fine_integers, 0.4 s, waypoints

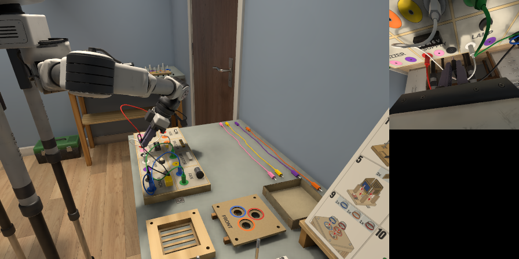R 491 -76 879, -59 0 -81, 0 -100 0, 12. Base. Camera 455 -869 1285, 25 87 -43, 96 -28 -3
49142,-7596,87880,29858,56,-9674,1209,0,0,0

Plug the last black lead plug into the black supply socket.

49188,-7536,87128,29897,56,-9608,7,1,2,1
